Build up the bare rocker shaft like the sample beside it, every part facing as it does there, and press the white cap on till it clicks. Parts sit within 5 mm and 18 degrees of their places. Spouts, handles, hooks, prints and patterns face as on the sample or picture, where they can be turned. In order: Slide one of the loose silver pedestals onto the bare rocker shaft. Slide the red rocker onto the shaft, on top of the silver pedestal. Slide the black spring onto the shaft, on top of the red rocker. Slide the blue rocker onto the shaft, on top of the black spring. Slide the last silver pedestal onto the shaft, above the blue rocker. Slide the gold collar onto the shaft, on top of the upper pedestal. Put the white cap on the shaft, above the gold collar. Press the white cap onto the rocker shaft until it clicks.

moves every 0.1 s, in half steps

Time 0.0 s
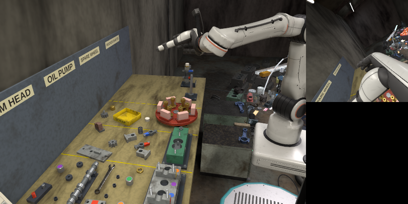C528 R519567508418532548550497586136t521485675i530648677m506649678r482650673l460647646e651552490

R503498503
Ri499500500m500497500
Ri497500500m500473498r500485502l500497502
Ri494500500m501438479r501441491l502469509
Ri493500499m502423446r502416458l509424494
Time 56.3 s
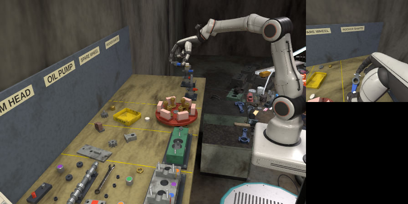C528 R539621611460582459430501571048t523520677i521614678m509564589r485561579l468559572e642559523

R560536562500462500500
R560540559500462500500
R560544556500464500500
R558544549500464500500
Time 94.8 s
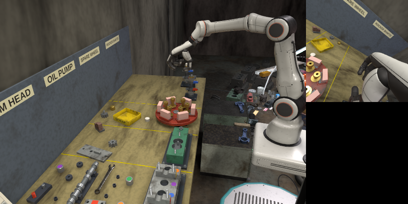C528 R539632598501600501407501538026t524534655i524599656m509562605r486557594l470555585e641556514

R458514459502462501500
R457516458502462501500
R460518461502464501500
R458520459502464501500
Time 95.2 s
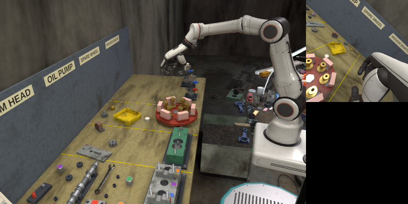C528 R531635591502600503401501514026t524534655i524599656m509562605r486557594l470555585e636558517

R461522459500462500500
R463522460500462500500
R463524460502462501500
R461524462502464501500
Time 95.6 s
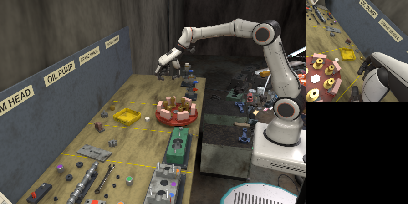C528 R521641582501600505402502481026t524534655i524599656m509562605r486557594l470555585e629562521

R463524460500464503500
R464528462500464503500
R466528463502464501500
R464528462502462501500
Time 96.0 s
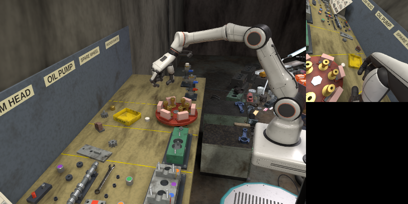C528 R512647573498600507411501455026t524534655i523599656m509562605r486557594l470555585e621567525

R464530462500462503500
R466530463500464503500
R467532464500464503500
R469534466500464503500
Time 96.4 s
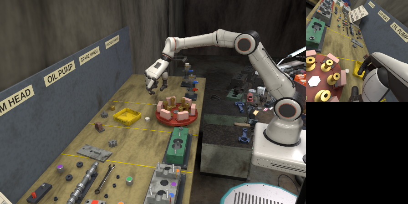C528 R504654565494600507428501431026t524534655i523599656m509562605r486557594l470555585e612574528

R470536467502464501500
R469536466502462501500
R470538467500462503500
R475538468500464503500
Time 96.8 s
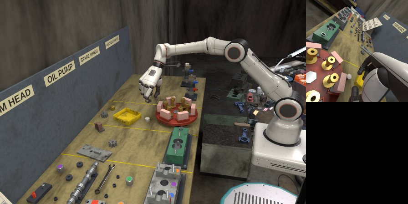C528 R497662558491599506450501413026t524534655i523599656m509562605r486557594l470555585e602584531

R476540469500464503500
R478544468500464503500
R481542473499468502500
R487534478499472502500
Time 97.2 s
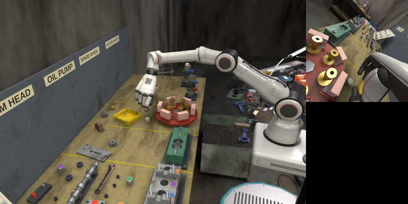C528 R491671551488599503475500403026t524534655i523599656m509562605r486557594l470555585e592597532

R492526485499480502500
R496516489500488500500
hold
hold
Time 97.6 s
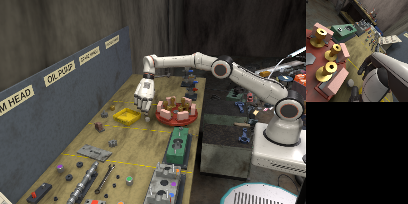C528 R489676549487599502486500401026t524534655i523599656m509562605r486557594l470555585e588604532

hold
hold
hold
R502498501
hold
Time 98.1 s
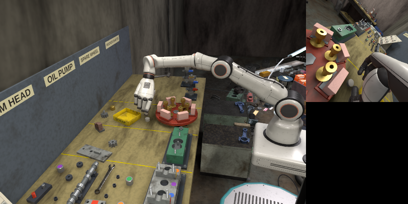C528 R489676549487599502486500401026t524534655i523599656m509562605r486557594l470555585e588604533

hold
hold
R503504500t500502500
R501514498t501506499i501496499m500500499r500500499l501500499
R500526497500498503500t500503500i500498500m499500500r499500500l501500500
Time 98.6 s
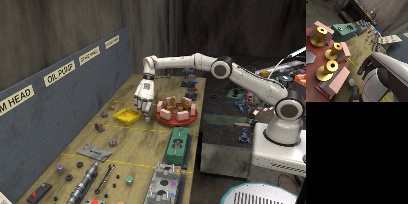C528 R489678549487599502486500401021t524537654i524597656m509562605r486557593l470555584e588604533

R498534496t500504499i500497499m500500499
R500536497t500509497i501492497m500500496r500501497l500501497
R501536498t499500500i500499500m500500501r501500500l500501500
R501528498t501504499i501495499m500500498r500500498l500501498
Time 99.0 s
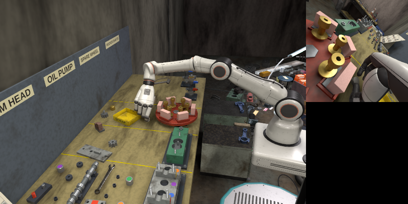C528 R489686548486599502487500401015t524542653i524593655m509562604r486557592l470556583e588606533

R500516500t500494502i499504502m500500503r500499502l500499502
R502504501
R503500500r500500502
R503498500i500501501
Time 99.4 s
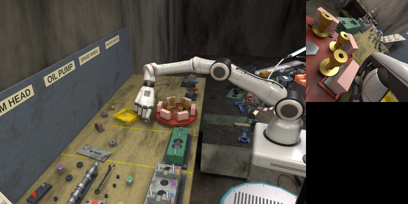C528 R489688548486599502486500401020t524537654i524596656m509562605r486557594l469555585e587607533

hold
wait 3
Rt501507500i501494500
Rt500513500i501489500
Rt500512500i501488500
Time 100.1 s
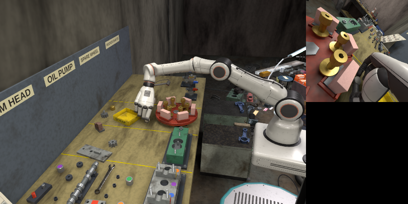C528 R489688548486599502486500401010t524545655i525590657m509562605r486557594l469555585e587607533

Rt500502499i500497498m500500499r500500499l501501499
Rt502507495i502491494m500500496r500500496l501501497
Rt503515491i503485490m500500495l501501496
Rt502517492i503485492m500500495r500500496
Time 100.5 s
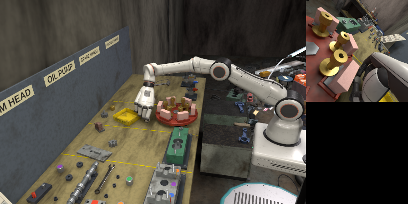C528 R489688548486599502486500401008t525545653i525588655m509562601r486557590l470556581e587607533

Rt502518493i503482492m500500495r500500496l501501496
Rt501517494i503484493m500500496r500500496
Rt501512496i502488495m500500496r500501496l501501497
Rt500508497i501492496m500500496r500501496l500501497
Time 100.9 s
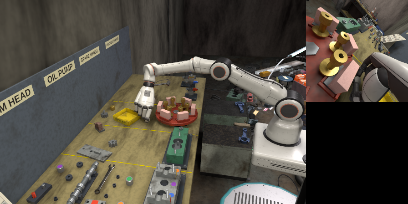C528 R489688548486599502486500401008t525546654i525588656m509562596r486557586l470557578e587607533

R503492500t500507497m500500496r500501496l500501497
R503480500m500500496r499501496l500501497
R503462500500502500500m500501496r499501497l500501497
R504442501500504500500
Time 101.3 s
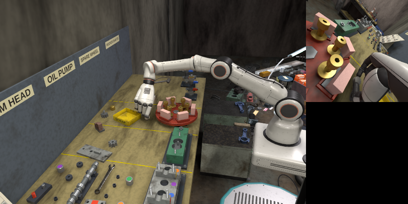C528 R489684548486599502486500401009t524545654i525588656m509562591r486558581l470559574e588605533

R511428509500510500500m500502498r500502498l500501498
R522420521500522500500
R534424534500530500500
R543430545499536502500t501510497i502490496r499502499
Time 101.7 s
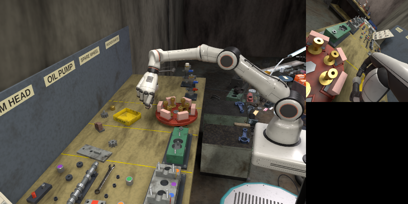C528 R494666554487599505468500405009t524545654i525588656m509564589r486560580l469560572e595593532

R550444553499538502500t501512496i502488495
R556454558500536500500t501514495i502487494
R559462563500536500500t502515493i503484492
R562466566500538500500t502517492i504483491
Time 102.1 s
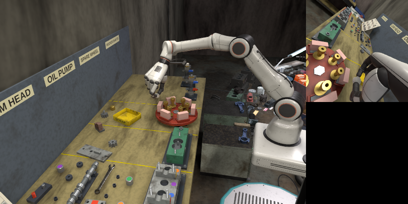C528 R506657568488599508443499418009t525546654i525588656m509564589r485561579l469560572e609578531

R563472564500538500500t502518492i504482491
R562476563500536500500t502519491i504480490
R562478566501536498500t502519492i502480490
R562476566501536498500
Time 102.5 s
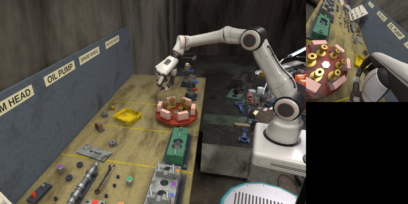C528 R519652582491599510422499438009t525546654i525588657m509564589r485561579l469560572e621569530

R563478564501536498500
R563478564503538500500
R564478567503538500500
R563478564501536498500
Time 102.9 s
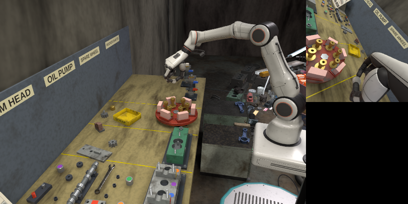C528 R533647597494599513407499462009t525546654i525588657m509564589r485561579l469560572e630564528

R563480564501536498500
R562478566503538500500
R564478567500538500500
R563476564500536500500
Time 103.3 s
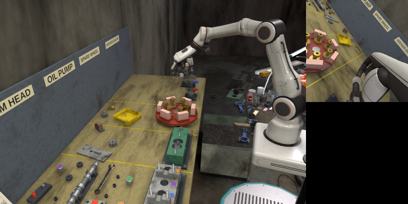C528 R547643612498599513400499490009t525546654i525588657m509564589r485561579l469560572e637561527

R560478562501534498500
R552480553504530498500
R540484542504524498500
R526488525501516498500
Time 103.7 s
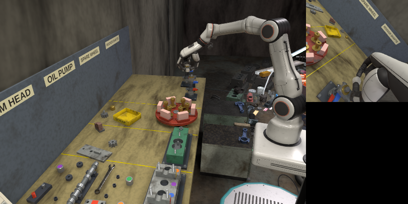C528 R558640622501599514401499511009t525546654i525588657m509564589r485561579l469560572e641560526

R512492513501508498500
R505496504t501515493i503484492m500500499
Rt500511496i502488495m500501498r500501498l500500499
Rt500508497i502491496r500501499
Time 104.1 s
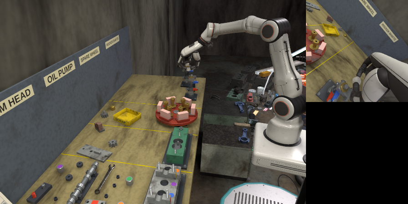C528 R559639624502599514401500513009t524546654i525588657m509565588r485562578l468560571e642560526

Rm501500500
Rm500499501l501500501
hold
R501498498500502500500
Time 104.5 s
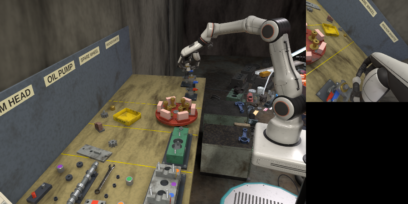C528 R558639624502599514401500513009t524546654i525588657m509564588r486562579l468560572e642560526

hold
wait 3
R503498497
R501498496
hold
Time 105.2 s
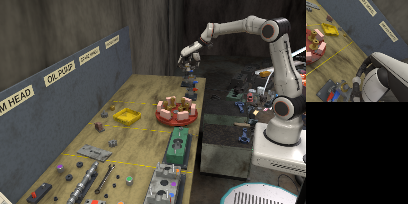C528 R558639623502599514401500514009t524546654i525588657m509564588r486562579l468560572e642560526

hold
hold
R509504492
R519510487
R524514484503500500500
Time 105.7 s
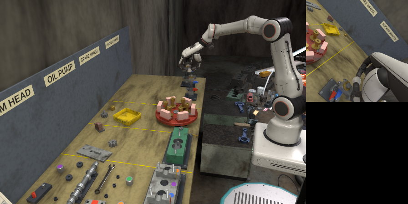C528 R561641622502599514401500514009t524546654i525588657m509564588r486562579l468560572e643559525

R524518484
R516518487
R508514494t501510496i501490495m500500501r500499500
R503512497
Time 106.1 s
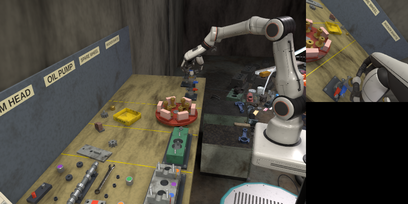C528 R564645620502599515401500514009t524546654i525588657m509564589r486561579l469560572e644558522

R501510498
R500510497
R500510497
hold
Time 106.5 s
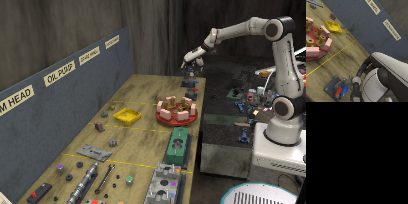C528 R563647620502599515401500514009t524546654i525588657m509564589r486561579l469560572e644558523

hold
R501498498
hold
Rt501507498i501492497
R501500498t500502499i500497499
R501502498t500499500i500501500
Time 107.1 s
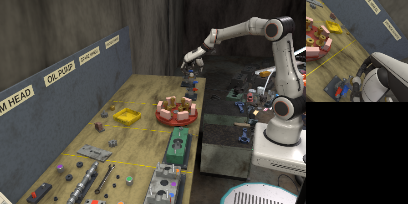C528 R563648620502599515401500514009t524545655i525588657m509564589r486561579l469560572e644558523

Rt500499500
Rt500498500i500502500
Rt500498500i500502500
R503498500t500495500i500505499m500499502r500499502l500499502
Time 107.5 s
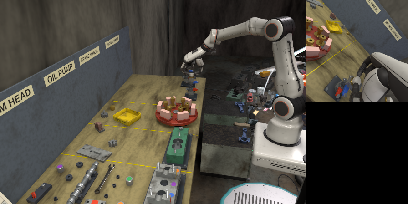C528 R563648620502599515401500514013t524543654i525591657m509564589r486561579l469560572e644558523

R503490500i499504499m500499508
R503480500t500497500m500497511r500497509l501497507
R503476500m500498510r500498506l502496506
R503480500i500499500m500500508r500496506l501498507
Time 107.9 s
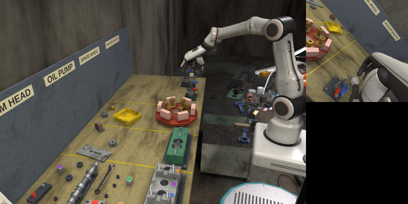C528 R564646620502599515401500514018t524539654i524595656m509561598r486558585l469557577e644558522

R501486498m500501505r500498505l501499505
Rl500501504
Rr500500503l501500503
Rm500500501r500501502
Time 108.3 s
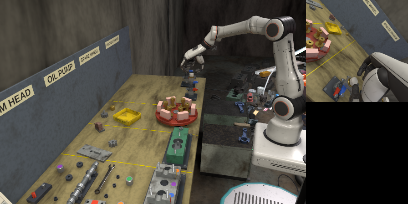C528 R564643620502599515401500514018t524539654i524594656m509562605r486556592l470556584e645558522

Rt500503500i500498500r500501502
Rt500505500i500496500r500501502
Ri500495500
Ri500495500
Rt500502500i500495500
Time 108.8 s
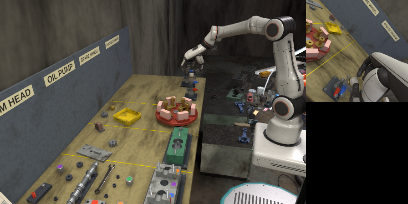C528 R564644620502599515401500514011t524544654i525590656m509562605r486557594l470555584e645558522

Ri500495500
Rt500502500i500495500
Rt500503500i500495500
Rt500504500i500495500
